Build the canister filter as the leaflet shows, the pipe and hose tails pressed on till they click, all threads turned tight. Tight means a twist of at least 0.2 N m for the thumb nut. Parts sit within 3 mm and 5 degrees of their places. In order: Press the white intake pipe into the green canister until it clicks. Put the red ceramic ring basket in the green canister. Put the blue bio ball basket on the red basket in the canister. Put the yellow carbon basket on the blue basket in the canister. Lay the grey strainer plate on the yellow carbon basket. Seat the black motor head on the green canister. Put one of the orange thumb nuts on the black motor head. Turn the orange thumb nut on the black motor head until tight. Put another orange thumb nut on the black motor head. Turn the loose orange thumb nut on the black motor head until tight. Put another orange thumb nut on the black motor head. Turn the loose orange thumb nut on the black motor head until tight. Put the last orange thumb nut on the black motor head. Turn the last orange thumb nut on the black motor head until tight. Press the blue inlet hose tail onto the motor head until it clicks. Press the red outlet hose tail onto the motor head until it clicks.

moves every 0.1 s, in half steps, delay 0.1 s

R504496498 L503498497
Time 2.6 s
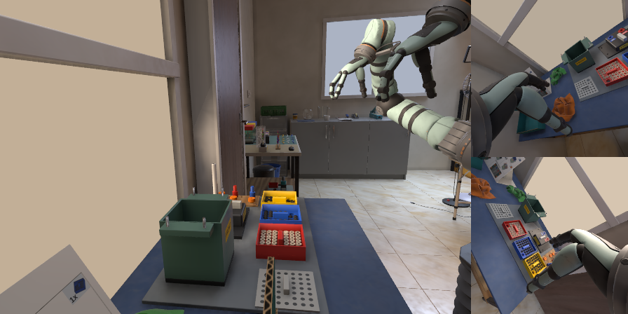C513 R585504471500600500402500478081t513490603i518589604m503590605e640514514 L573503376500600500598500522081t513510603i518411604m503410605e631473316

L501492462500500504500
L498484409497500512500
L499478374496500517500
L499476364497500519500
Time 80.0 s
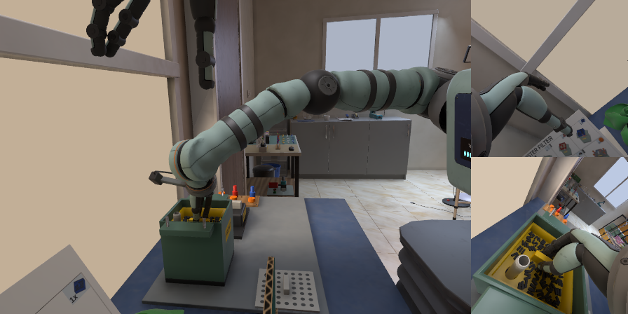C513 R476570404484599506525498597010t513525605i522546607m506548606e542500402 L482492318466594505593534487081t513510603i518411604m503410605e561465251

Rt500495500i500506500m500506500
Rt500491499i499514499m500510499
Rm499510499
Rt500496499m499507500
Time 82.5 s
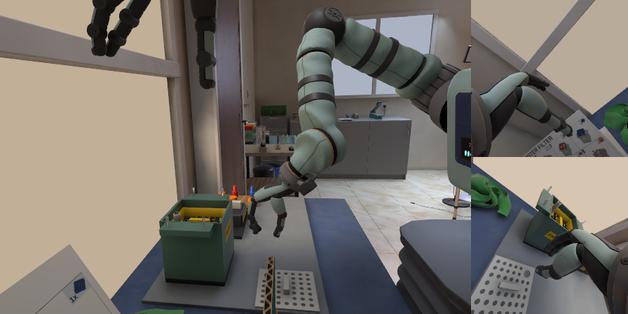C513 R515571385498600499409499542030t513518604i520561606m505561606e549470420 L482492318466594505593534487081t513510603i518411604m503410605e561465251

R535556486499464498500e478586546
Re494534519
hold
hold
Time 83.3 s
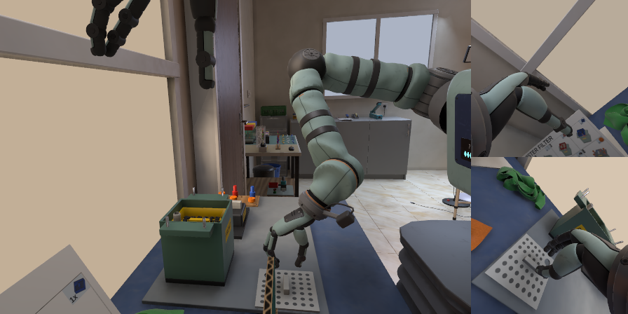C513 R522584381500600500401500515030t513518604i520561606m505561606e543487429 L482492318466594505593534487081t513510603i518411604m503410605e561465251

R501498502
hold
hold
hold
R503526501e493544511
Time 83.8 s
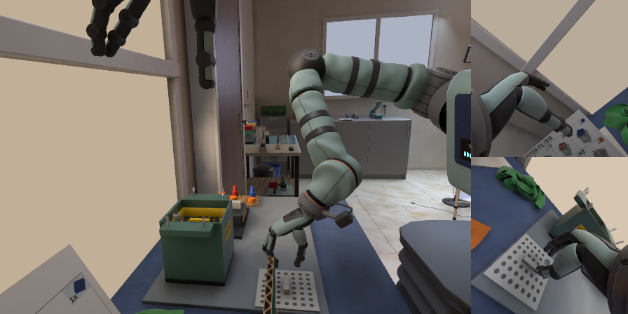C513 R522584381500600500401500515030t513518604i520561606m505561606e543487429 L482492318466594505593534487081t513510603i518411604m503410605e561465251

R503552501501500502500e489578518
R503556501e493576515
R503544501e498564518
R503524501
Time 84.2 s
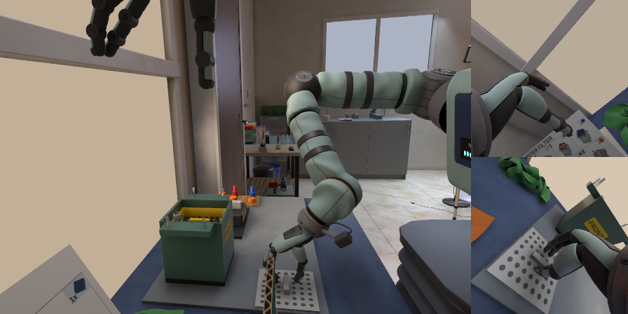C513 R522595381500600500401500515030t513518604i520561606m505561606e542499432 L482492319466594505593534487081t513510603i518411604m503410605e561465251

R503506501
hold
hold
Rt500503500i501496500m500497500
Rt500505500i500494500m500495500
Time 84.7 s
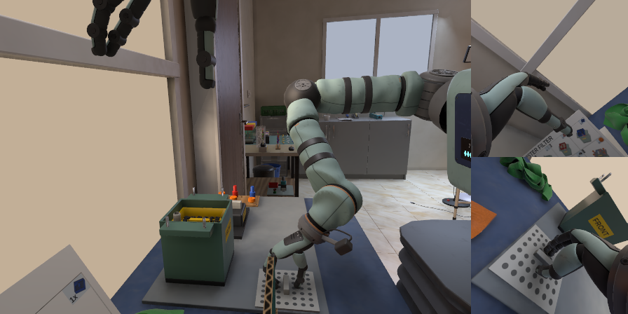C513 R522596381499600500401499515030t513518604i520561606m505560605e542504433 L482492318466594505593534487081t513510603i518411604m503410605e561465251

Rm500495500
Rt500504500i500493500m500495500
Rt500504500i500493500m500495500
Rt500504500i500493500m500495500
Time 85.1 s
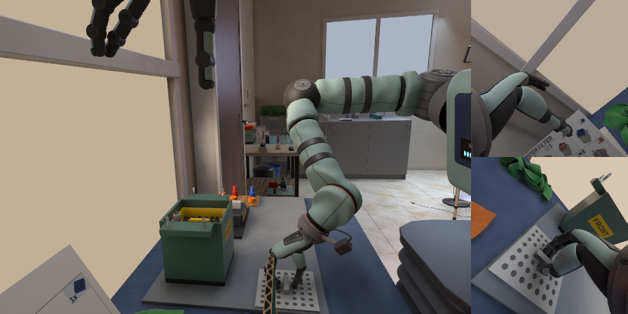C513 R522596381499600500401499515020t513523604i520555606m505555605e542504433 L482492318466594505593534487081t513510603i518411604m503410605e561465251

Rt500504500i500493499m500494500
Rt500504500i500492499m500494500
Rt500504500i500493499m500494500
Rt500501500i500498500m500499500
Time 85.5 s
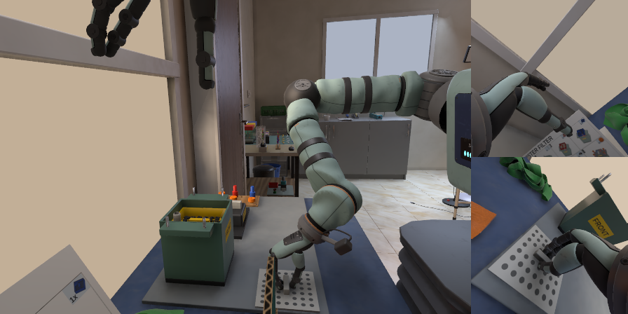C513 R522596381499600500401499515010t513527605i520549606m505550606e542504433 L482492318466594505593534487081t513510603i518411604m503410605e561465251

Rt500506498i499497498m500497498
Rt501513495i498494497m499495496
R504496501t501517494i498492496m499492496
R503472501t501515495
R501444502i498491497
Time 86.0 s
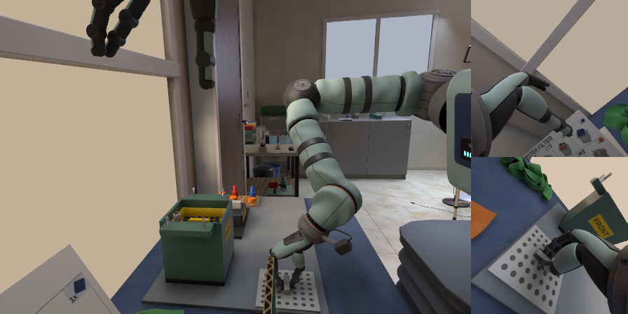C513 R522596381500600500401500515007t513528604i520548605m505548605e542502434 L482492318466594505593534487081t513510603i518411604m503410605e561465251

R503430501t502515495
R501422504500496500500
R490404508500488500500
R477386512500478500500e535412547 Le495500504
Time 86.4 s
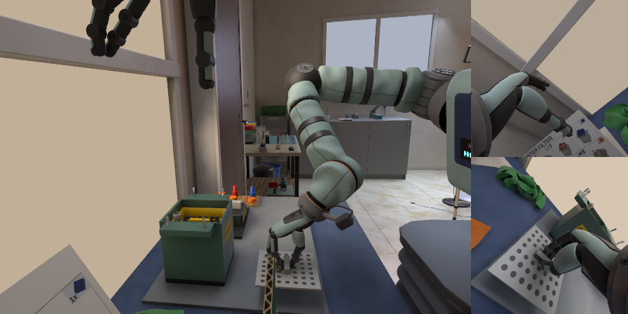C513 R522583381499600500401499514007t513528604i520547605m505548605e543492436 L482492318466594505593534487081t513510603i518411604m503410605e561465251

R470378517500470500500e548414558
R464380519499462498500e555430566
R452398525499450498500e553458568
R437422532500438500500
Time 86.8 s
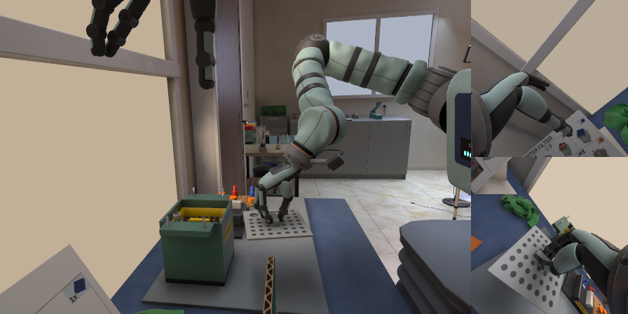C513 R515557384500600500400500492007t513528604i520547605m505548605e553474449 L482492318466594505593534487081t513510603i518411604m503410605e561465251

R432452536500432500500
R430474535500430500500
R427492534501430502500
R429504533501430502500
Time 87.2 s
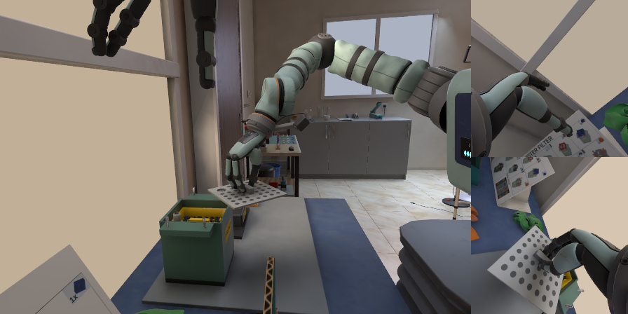C513 R500546392501600500416501446007t513528604i520547605m505548605e560474460 L482492319466594505593534487081t513510603i518411604m503410605e561465251

R431510534501428502500
R433510534499428503500
R435510531499432503500
R438508530499436503500e446576411
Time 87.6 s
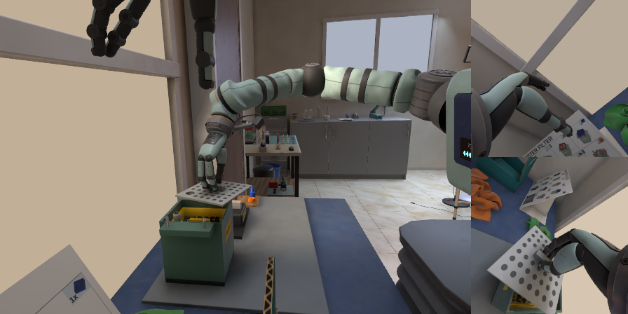C513 R482548400501600501461501408007t513528604i520547605m505548605e550499456 L482492319466594505593534487081t513510603i518411604m503410605e561465251

R462506519499458503500e462552426
R489504506501484502500
hold
hold
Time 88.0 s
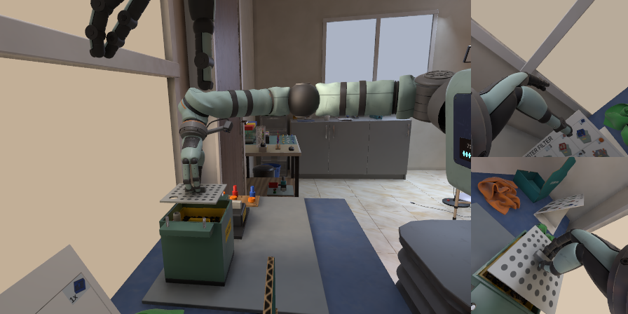C513 R475550403500600499485499401007t513528604i520547605m505548605e546505447 L482492319467594505593534487081t513510603i518411604m503410605e561465251

R505496502
hold
R503502501
R504514501
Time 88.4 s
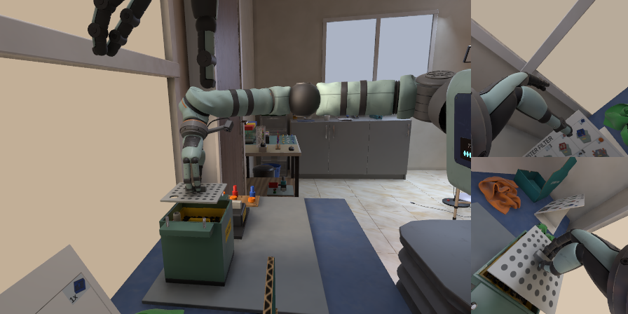C513 R475550403500600500485500401007t513528604i520547605m505548605e546505447 L482492319466594505593534487081t513510603i518411604m503410605e561465251

R506524500499500498500e497530492
R507526502e497538491
R507522502e498530494
R504510501e497516492
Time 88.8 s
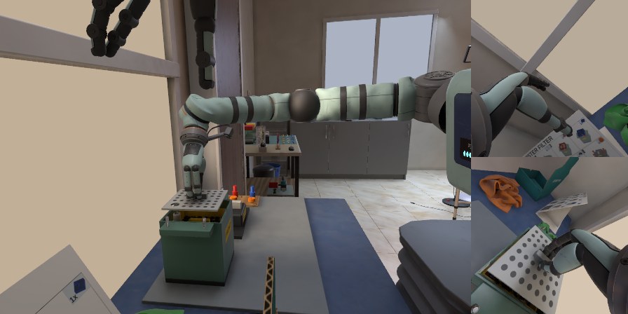C513 R476555403501600500485500401007t513528604i520547605m505548605e546511447 L482492319466594505593534487081t513510603i518411604m503410605e561465251

hold
hold
hold
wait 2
R506496500
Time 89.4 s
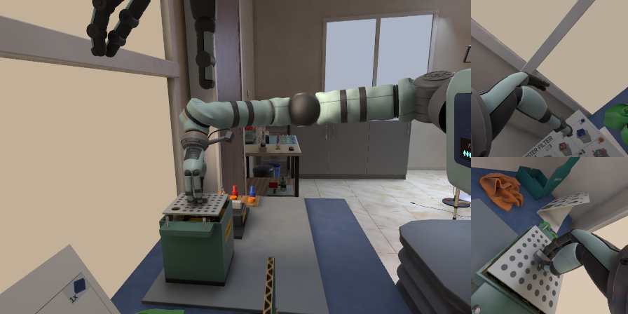C513 R476556403501600500485500401007t513528604i520547605m505548605e546512447 L482492319466594505593534487081t513510603i518411604m503410605e561465251

R508496499
R506496500
R504496501499502498500
hold
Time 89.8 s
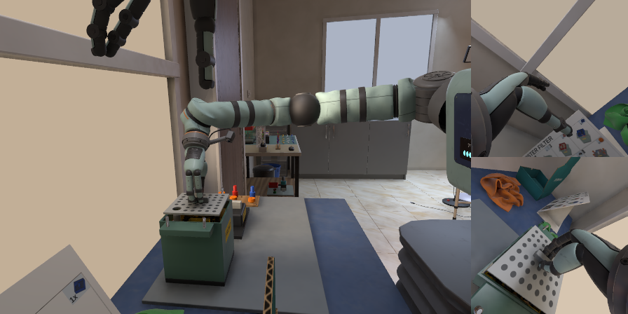C513 R476556403501600500485500401007t513528604i520547605m505548605e546512448 L482492319466594505593534487081t513510603i518411604m503410605e561465251

R503496501500500500500
R503498501
R502502499
R502508499
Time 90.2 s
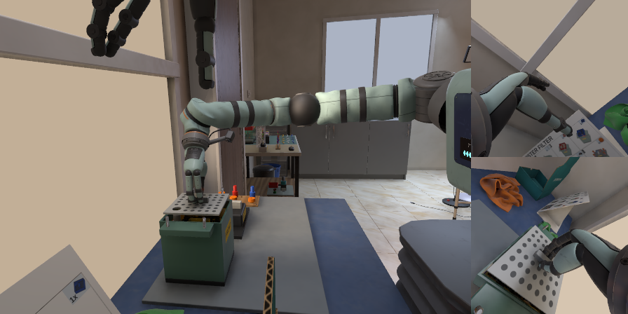C513 R476556403501600500485500401007t513528604i520547605m505548605e546512448 L482492319466594505593534487081t513510603i518411604m503410605e561465251

R503512501
R503514501
R503514501t501516494m500494497
R504508501
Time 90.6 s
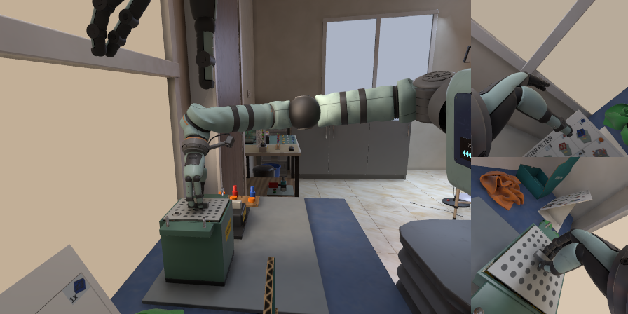C513 R476560403501600500485500401007t513528604i520547605m505548605e546514447 L482492319466594505593534487081t513510603i518411604m503410605e561465251

hold
hold
R503504501498500501500
R503512501498502501500
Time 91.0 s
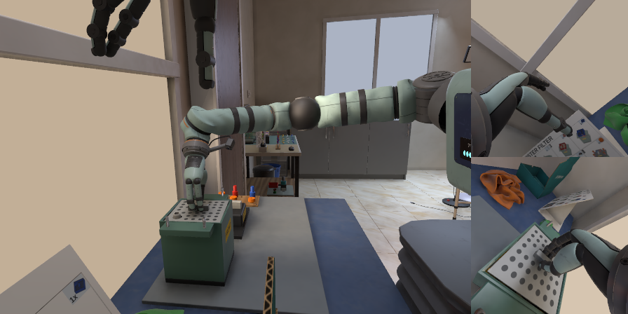C513 R476561403501600499485500401007t513528604i520548605m505548605e546515447 L482492319466594505593534487081t513510603i518411604m503410605e561465251

R503516501
R503514501499502503500
R503506501
hold
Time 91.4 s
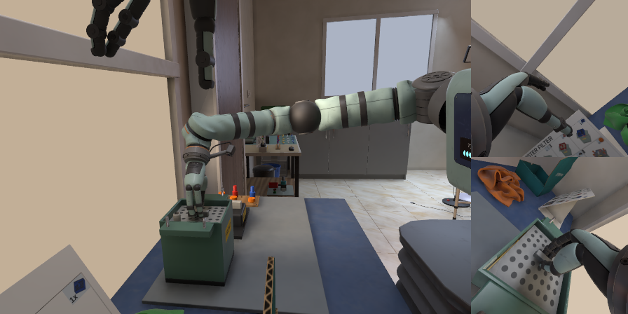C513 R476565403500600498483498401007t512528604i520548605m505548605e547517447 L482492319466594505593534487081t513510603i518411604m503410605e561465251

hold
Rt501508498i499496499m500497499
Rt501500500i500499500m500499500
Rt500499500i500501500m500501500
Rt500499500i500502500m500502500
Rt500498500i500503500m500503500
Rt500498500i500503500m500503500
Rt500491500i500510500m500509500
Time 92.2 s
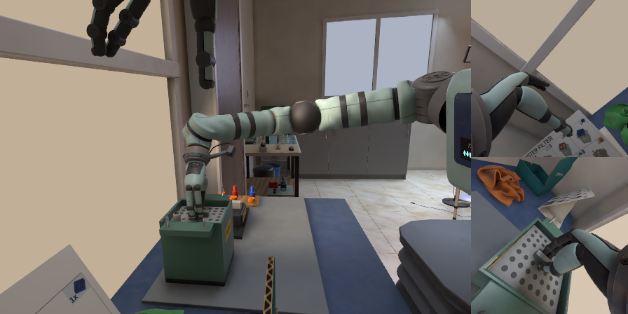C513 R476565403500600498483498401012t513526604i520550606m506550606e547517447 L482492319466594505593534487081t513510603i518411604m503410605e561465251

Rt500486500i500512500m500511500
Rt500485500
Rt500488499
Rt500492499
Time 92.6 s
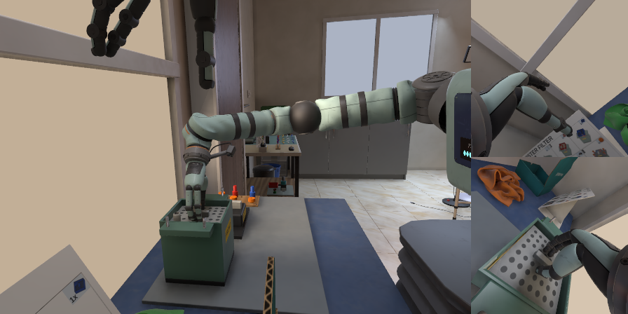C513 R476565403500600498483498401033t513515604i520561606m506561606e547517447 L482492319466594505593534487081t513510603i518411604m503410605e561465251

Rt500501500
Rt500506501
R504496501
R504480501
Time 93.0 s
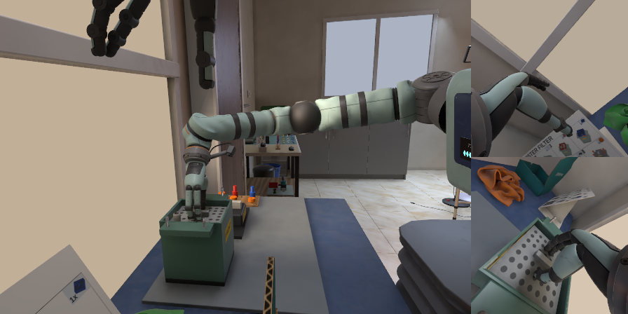C513 R476565403500600498483498401039t513511604i520563606m506562606e547517447 L482492319466594505593534487081t513510603i518411604m503410605e561465251

R504456501t500503500
R507442519
R513442550
R523454583
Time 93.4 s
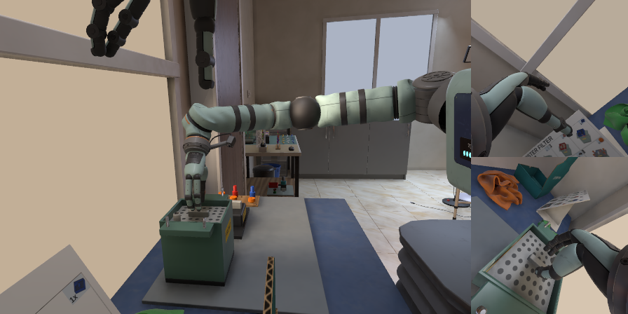C513 R476557405500600498483498401034t513516605i520563606m506562606e547514449 L482492319466594505593534487081t513510603i518411604m503410605e561465251

R528470611502498499500e527482554
R529494626
R529516627
R529538619
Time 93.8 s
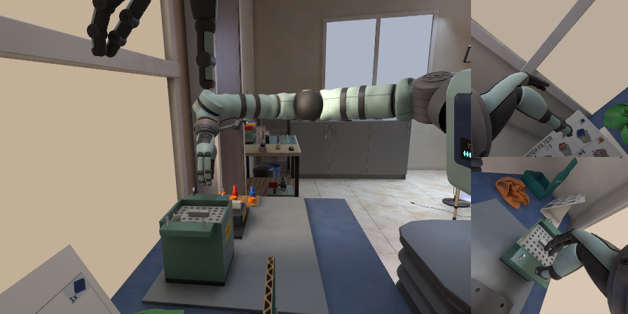C513 R481552427500600499484499401034t513516605i520563606m506562606e554510462 L482492319466594505593534487081t513510603i518411604m503410605e561465251

R526556612502498499500e518538515
R526568605e510548503
R525574603e500542487
R521560578e490528478
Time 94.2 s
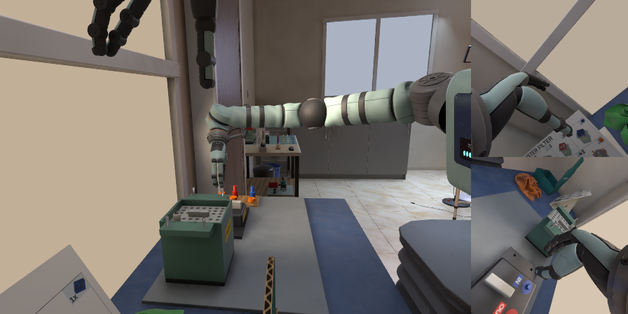C513 R486563453500600499485499401034t513516605i520563606m506562606e559518468 L482492319466594505593534487081t513510603i518411604m503410605e561465251

R512528534
hold
R503496497503500501500
hold
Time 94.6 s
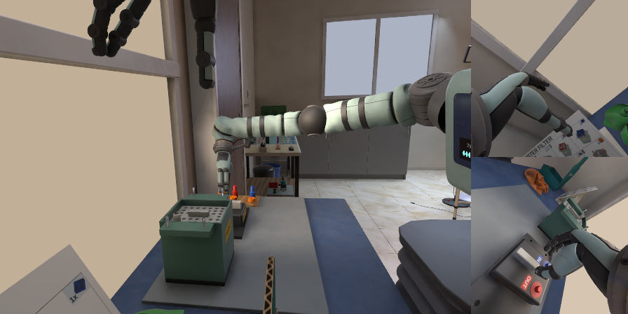C513 R489572463501600499485499401034t513516605i520563606m506562606e558522465 L482492319466594505593534486081t513510603i518411604m503410605e561465251

hold
R503526497500498500500
R503552497
R501554497
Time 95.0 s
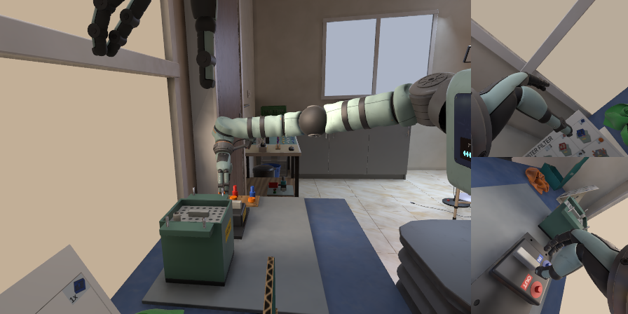C513 R489574463500600500485500401034t513516605i520563606m506562606e558523464 L482492319466594505593534487081t513510603i518411604m503410605e561465251

R503542497e466504444
R505522496e480498460
hold
R506496498
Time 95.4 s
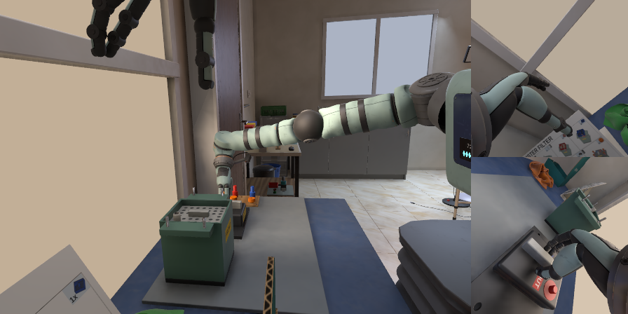C513 R488584463500600499486499401034t513516605i520563606m506562606e552524455 L482492319467594505593534487081t513510603i518411604m503410605e561465251

hold
hold
hold
Rt500505500i500493500m500494500
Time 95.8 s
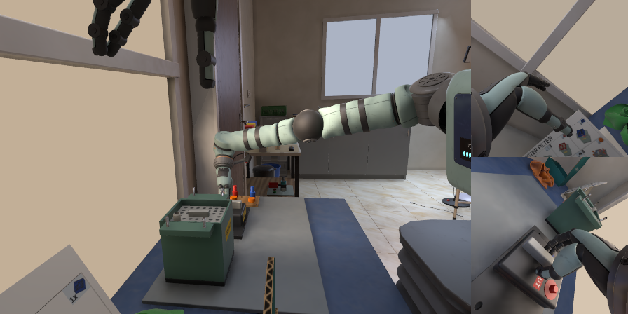C513 R488584463500600500486500401034t513516605i520563606m506562606e551524454 L482492319466594505593534487081t513510603i518411604m503410605e561465251

hold
Rt500505500i500493500m500494500
Rt500505500i500493500m500494500
Rt500505500i500493500m500494500
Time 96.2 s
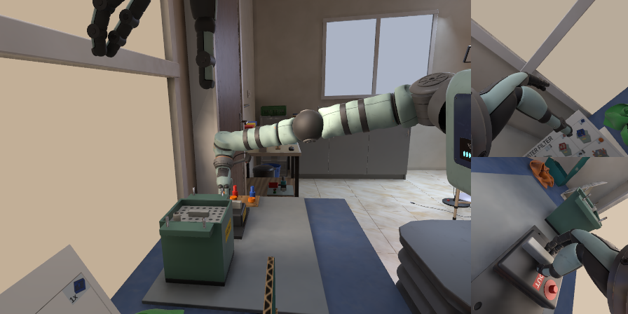C513 R488584463500600500486500401023t513521605i520556606m506556606e551524454 L482492319466594505593534487081t513510603i518411604m503410605e561465251

Rt500505500i500493500m500494500
Rt500505500i500492500m500494500
Rt500505500i499498499
Rt501510497i498493497m499495497
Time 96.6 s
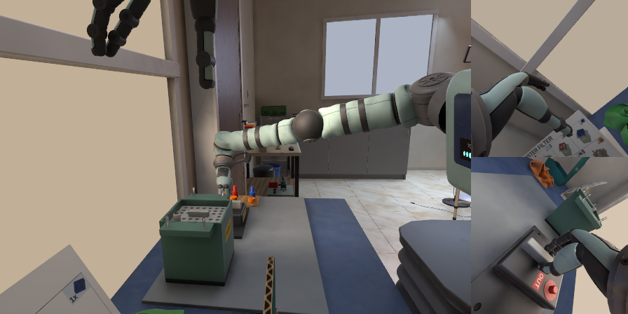C513 R488584463500600500486500401013t513524605i521550607m506550606e551524454 L482492319466594505593534487081t513510603i518411604m503410605e561465251

Rt503529487i496484492m499487492
Rt506542473i495476487m498480486
Rt507544469i495474486m498478486
R506480498t507544470i494473486m497477486e514504523
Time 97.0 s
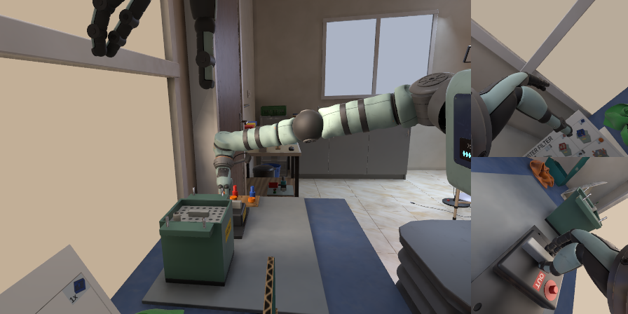C513 R488585463500600500486500401009t513527604i520549606m506549605e551524454 L482492319466594505593534487081t513510603i518411604m503410605e561465251

R506454498e530502549
R508432497e530490549
R509424495m497476485
R507404495
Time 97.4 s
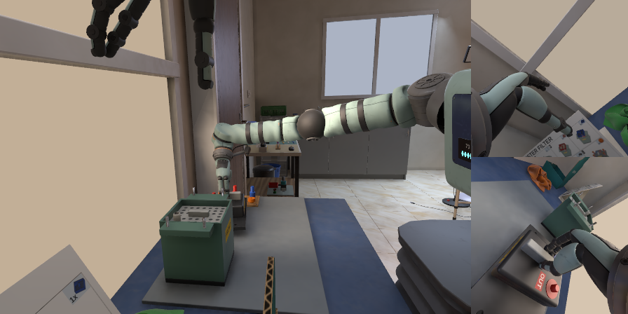C513 R488576463500600500486500401009t511527604i521548606m506550606e557524463 L482492319466594505593534486081t513510603i518411604m503410605e561465251

R505382496
R502372495
R502368495
R500370483
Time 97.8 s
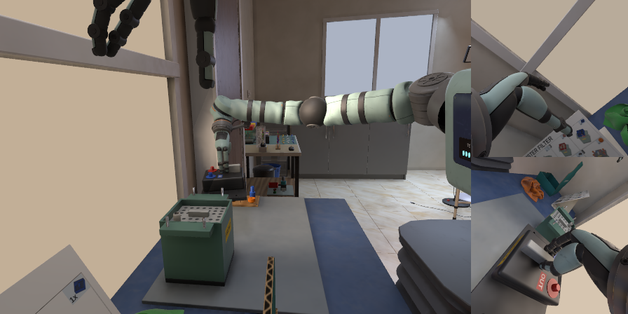C513 R489552463500600500486500401009t511527604i521548606m506550606e559515468 L482492319466594505593534486081t513510603i518411604m503410605e561465251

R496378459t510544469i493475486m497476484
R492404429
R486442399
R482478381
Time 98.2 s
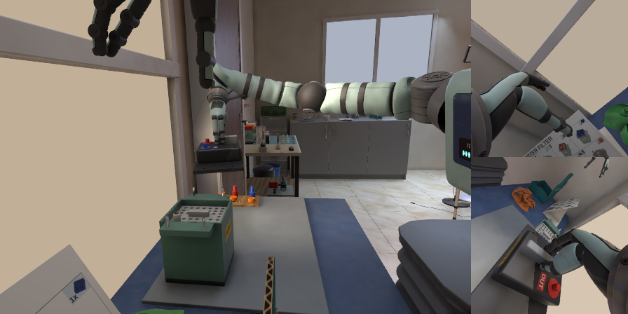C513 R487530452500600500486500401009t511527604i521547606m506550606e557504467 L482492319466594505593534486081t513510603i518411604m503410605e561465251

R481504378
R481516378
R481518378
R483518377
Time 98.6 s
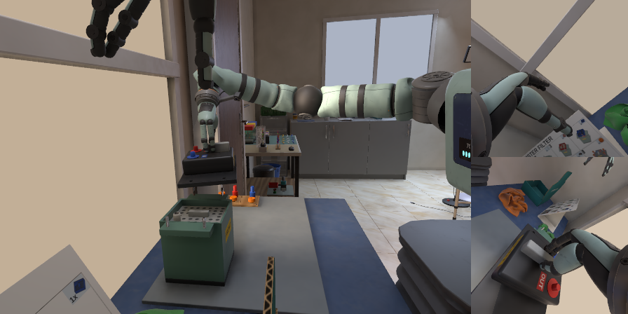C513 R481533425501600500486500401009t511527604i521548606m506550606e552507460 L482492319467594505593534487081t513510603i518411604m503410605e561465251

R483518377t511544469m497475483
R486510405
R495500455
R503496490
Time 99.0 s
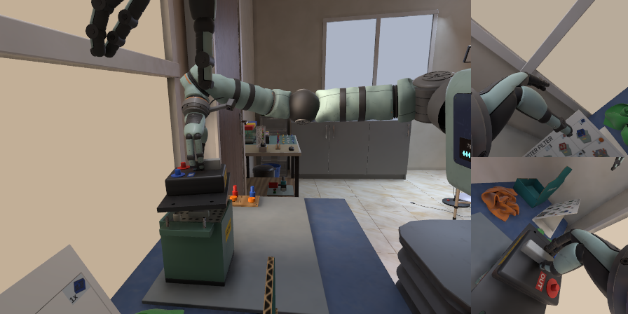C513 R477537403501600500486500401009t512527604i521548606m506550606e546510447 L482492318467594505593534487081t513510603i518411604m503410605e561465251

hold
hold
hold
R503498501501508502500
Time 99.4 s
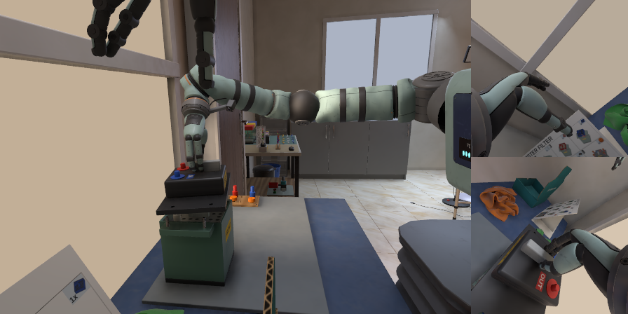C513 R477537403500600500486500401009t512527604i521548606m506550606e546510447 L482492319466594505593534486081t513510603i518411604m503410605e561465251

R503502501499514504500
R503502503498516505500
R503502503495514504500t511544468
R503498503497510503500
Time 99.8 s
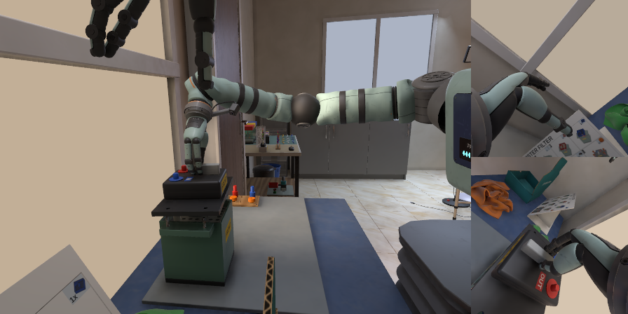C513 R477540403498600498475498403009t512527604i521548606m506550606e548513451 L482492319467594505593534487081t513510603i518411604m503410605e561465251

R504494501
R504492501500500500500
Rt509544469i493473485m498477484
hold
